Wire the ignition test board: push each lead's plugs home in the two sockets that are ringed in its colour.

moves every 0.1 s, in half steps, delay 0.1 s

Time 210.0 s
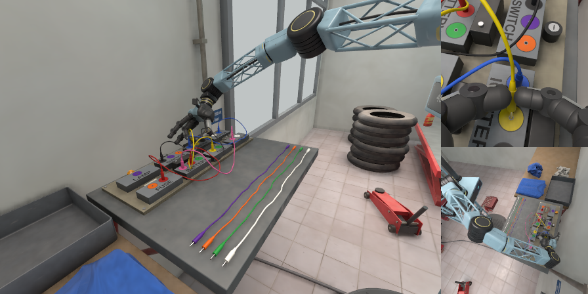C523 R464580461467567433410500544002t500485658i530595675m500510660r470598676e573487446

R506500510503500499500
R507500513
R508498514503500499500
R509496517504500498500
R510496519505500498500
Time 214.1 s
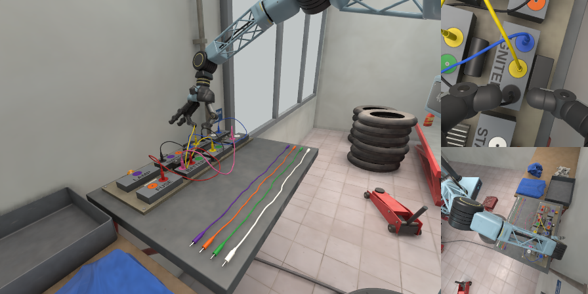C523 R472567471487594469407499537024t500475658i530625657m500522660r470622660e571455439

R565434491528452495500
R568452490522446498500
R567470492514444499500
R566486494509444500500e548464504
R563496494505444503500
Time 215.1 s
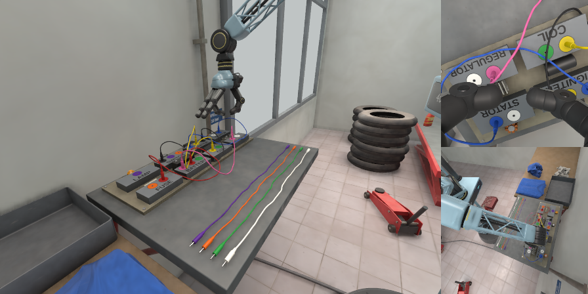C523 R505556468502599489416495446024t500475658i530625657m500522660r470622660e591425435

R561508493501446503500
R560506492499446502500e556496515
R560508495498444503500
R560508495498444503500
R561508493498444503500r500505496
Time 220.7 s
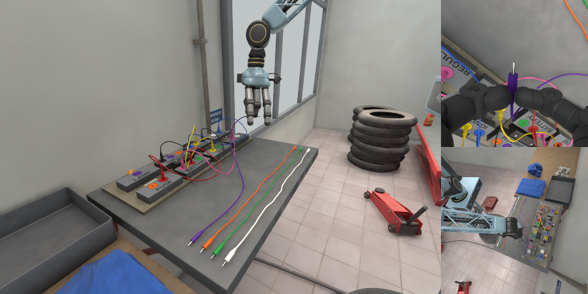C523 R523553446489599490508491401002t500484658i530597675m500510660r470597676e623416437

R392492460504556509500e408474459
R397494462505552507500e406472451
R405494465505548507500e405472444
R413494467507546508500e411470438
R421494469507542511500e418472438
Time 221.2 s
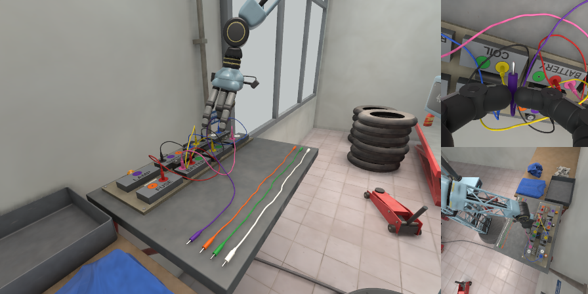C523 R497552437480598500463493407002t500484658i530595676m500510660r470597676e599410426

R424494471509540512500e427480443
R426494472512538511500e433488448
R429496471512536511500e433494448
R431496472512536511500e434496446
R432496473513536510500e433500448
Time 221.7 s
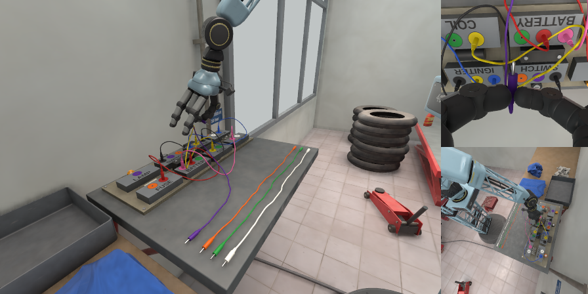C523 R477550430474595516434495425002t500484658i530595676m500510660r470597676e581406412

R431496472516536509500e432508454
R428496473516536509500e427512447
R428496473517536507500e420514434
R428496473517536507500e418520430
R424498471518538505500e413530430
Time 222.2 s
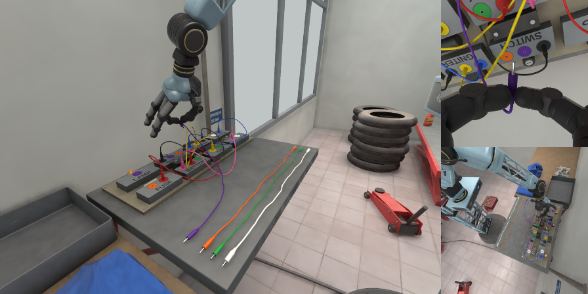C523 R459549423476590536413496450002t500484658i530595676m500510660r470597676e563408399

R416498471520544505500e405548428
R408498468523546504500e397566426
R406500467524546502500
R409502469522546501500
R425522474523544499500
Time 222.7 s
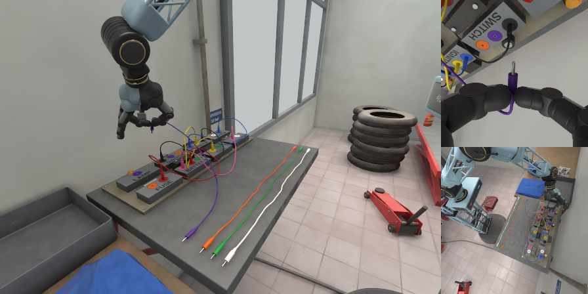C523 R437548416491582557401498487002t500484658i530595676m500510660r470597676e539421382

R438548479523540497500e405622416
R458570485521534496500e418626421
R475580491517526498500e438616442
R492584498515520497500e458608465
R498584503513516498500
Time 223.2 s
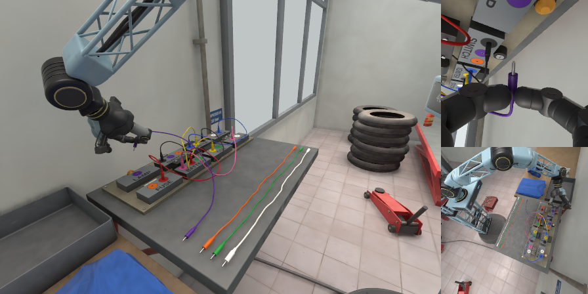C523 R425562411512572568402500518002t500484658i530595676m500510660r470597676e518451364

R499574502511512497500
R502558501508510498500
R502534501505506498500t500512493i500499500m500481488r500499500
R501516503
hold
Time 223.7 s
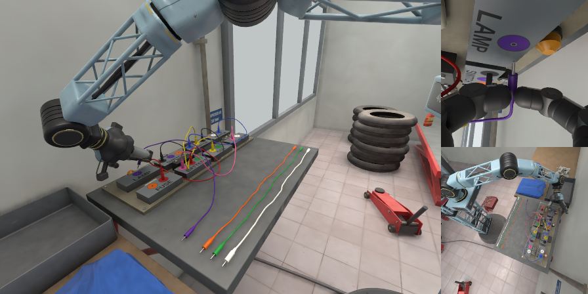C523 R425576412520567572404500527002t500484658i530594677m500510660r470596676e511472359

Rr500498500
hold
hold
R499508493
R498514487
R497518489
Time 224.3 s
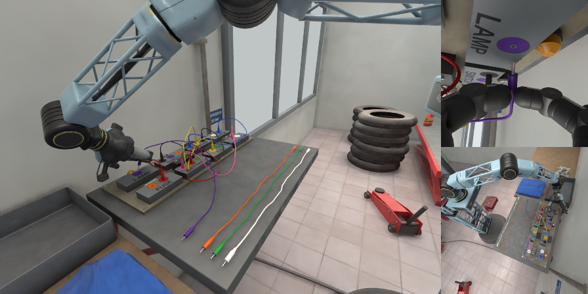C523 R425577411520567572404500527002t500484658i530594677m500510660r470594676e511473358

R498514495
R501510498
R501506498499500502500
R499504497
R499502497
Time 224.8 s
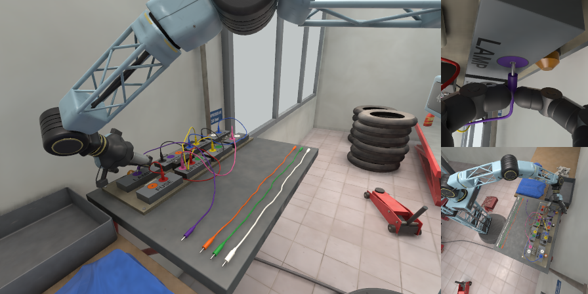C523 R425580410520567572404500527002t500484658i530594677m500509660r470594676e511476357

R498502496
R498500495
R498500492
R496498486497500501500
R495498484
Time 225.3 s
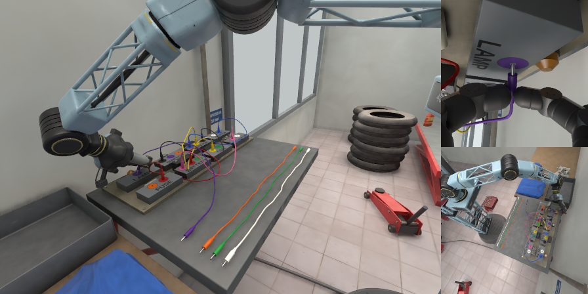C523 R425580409520567571404500527002t500484658i530594677m500509660r470594676e511475357

R495496484495500502500
R495498481
R495498481495500502500t500514492m500481488
R495500481
R496500486497500501500
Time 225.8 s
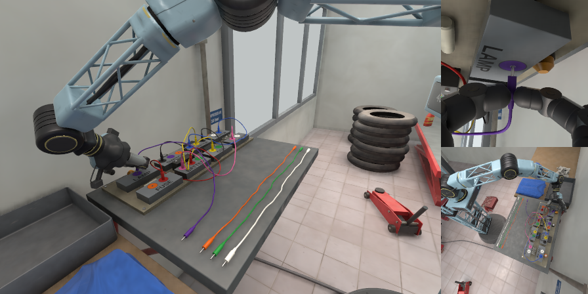C523 R423579405519570569404500527002t500484659i530594677m500509660r470594676e511474356

hold
R498502496
hold
hold
Rt500516489i500501499m500477485r500502500
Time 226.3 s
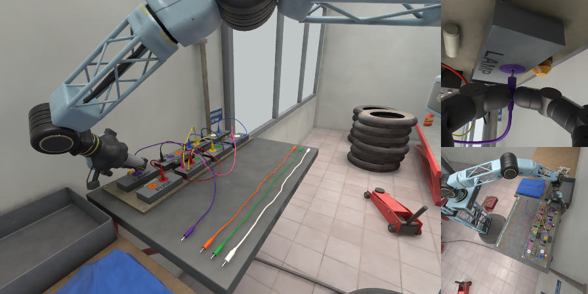C523 R423579403519570569404500527002t500484659i530594677m500509660r470594676e510474356

R499504502t500522484i500502499m500469476
R499508502t500523483i500501499m500468474r500501500
R500514500t500524483m500467474
R500518500r500499500
R499522502
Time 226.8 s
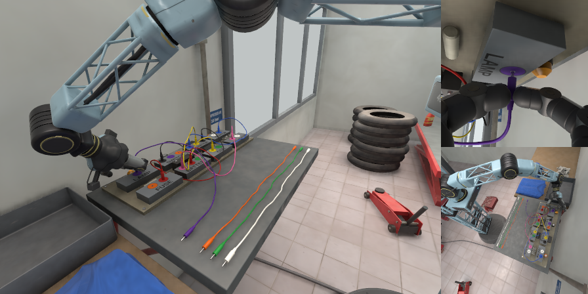C523 R423580403519570569404500527001t500484660i530595676m500508660r470595676e510475355

R499524502
R499530502
hold
R500514504
hold
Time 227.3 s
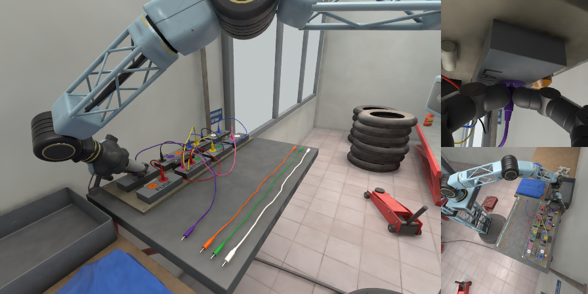C523 R423583403519570569404500527001t500484660i530595676m500508660r470595676e510478355

hold
R501506503
hold
Rt500519487i500500501m500475482
Rt500507496i500500501m500490495
R501502503t500499500i500499500m500499500
Ri500499500m500501500
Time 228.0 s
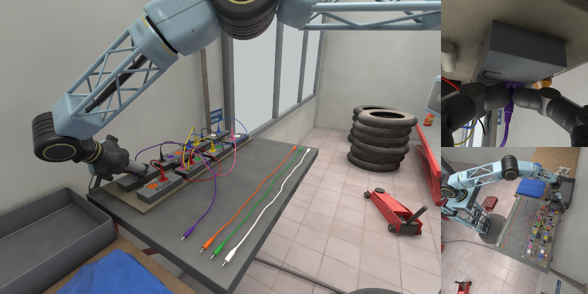C523 R423584403519570569404500527001t500483660i530596676m500508660r470595676e510478355

R501500503t500499500
Rt500498500m500502500
R501496503t500496500i500503499m500504500r500502499
R502480505t500493499i500512494m500508500r500511494e503484511
R504464509i500520489m500508500r500517491
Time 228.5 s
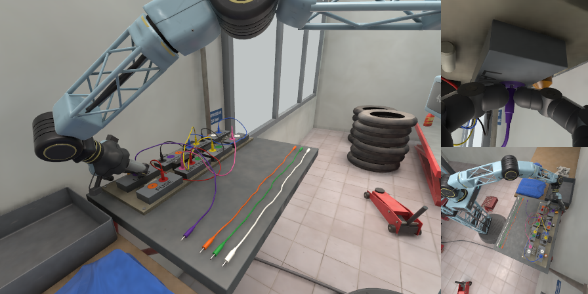C523 R423584403519570568404500527005t500481660i530595676m500510660r470595676e510477355

R505462512t500498499i500520488r500517490
R507476508t500502499i500518488r500515490
Ri500511491r500513490
Rt500503499i500507494r500510492
Ri500503497r500507495
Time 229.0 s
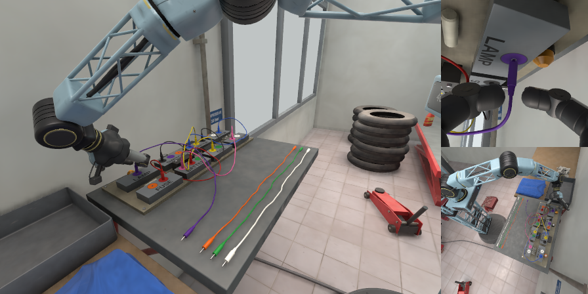C523 R424577405519570568404500527016t500478658i530621660m500518660r470617663e511471358

R500500500i500505496r500504497
Rt500502500m500498500
Rt500505500m500495500
Rm500495500
Rt500505500m500494500
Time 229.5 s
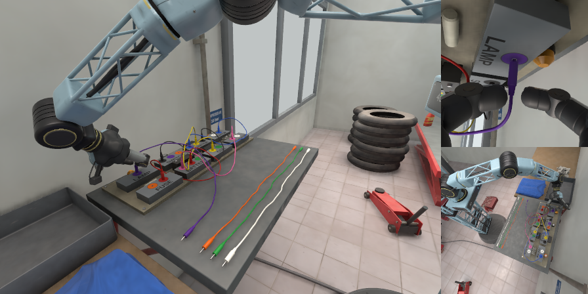C523 R424577405519570568404500527012t500481658i530624657m500516660r470622659e511471358

Rt500504500m500494500r500503497
Rt500504500m500494500
Rt500503498i500499501m500494497
Rt500512492i500496504m500481487r500499500
Rt500520486i500493506m500470476r500496503
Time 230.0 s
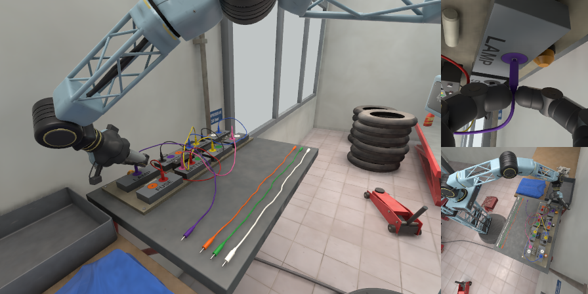C523 R424577405519570568404500527002t500485659i530625657m500510661r470621660e511471358

Rt500522485i500491507m500467474r500493505
Ri500490508r500494504
Ri500493505m500467473r500496503
R499502502t500522484i500496502m500466473
Ri500498501r500501499
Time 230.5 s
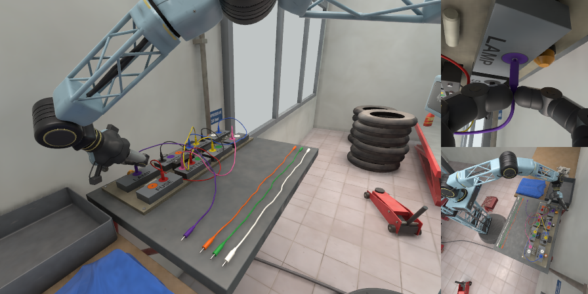C523 R424577405519570568404500527001t500486659i530611668m500510661r470607671e511471358

Ri500496503
R499504502i500493504m500466472
R499506502i500494503
R501512503i500499500
R501516503i500498501
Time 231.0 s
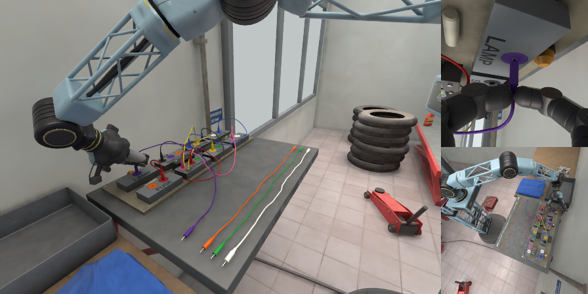C523 R424577405519570568404500527000t500486659i530603673m500510661r470603673e511471358

R502524504i500495502r500505497
R502530504
R502536504
R503538502i500496502m500467475
R502530501
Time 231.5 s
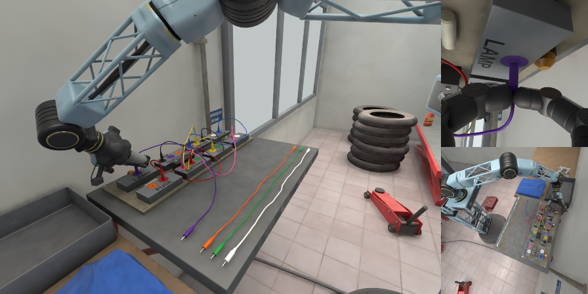C523 R424579406519570569404499527000t500487657i530598675m500508658r470607671e511473358

Rt500521487m500468478
hold
R503528499498500499500
hold
hold
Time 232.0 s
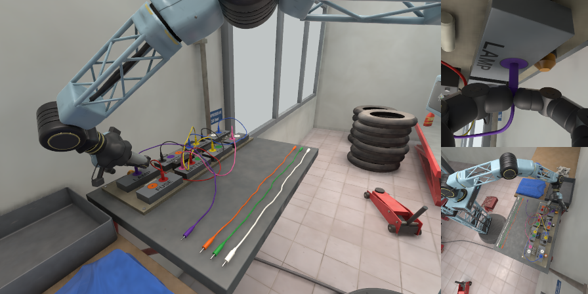C523 R424579406518570569404499527000t500487656i530595676m500508657r470608670e511473358

R501522498m500469479
R501516498t500514492i500508496m500478487r500504497
R501510498t500500498i500517491m500497497r500510493
R501506498t500490502i500528482m500512502r500509493
R501506498t500489502m500515503r500516487
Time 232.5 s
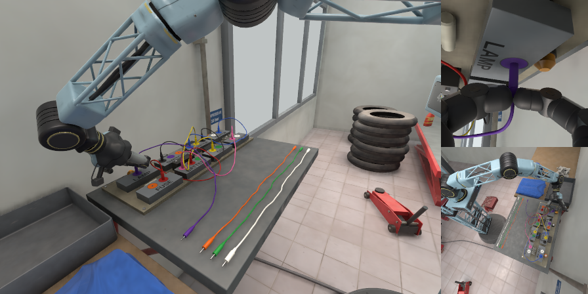C523 R424579406519571568404499527000t500485656i530606671m500509657r470611668e511472358

Rt500488502i500512491m500516503
Rt500494501i500506495m500508502
R500496500497500501500t500498500m500502500r500505496
R499488497492500502500m500498500r500503497
R498478495484500505500t500501500r500501499
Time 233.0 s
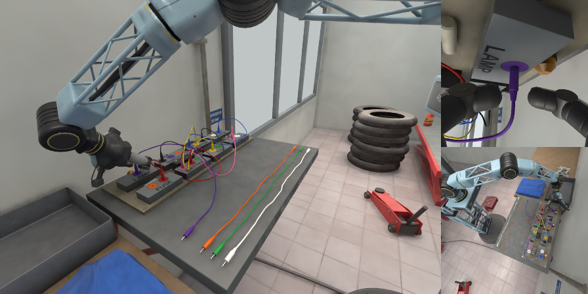C523 R424579406519571567404500527025t500475658i530623658m500524660r470624658e511472358

R499466490473502508500r500501499
R497458489462502511500e531434568
R498452487457500510500
R502448485456496512500
R512444475459486511500
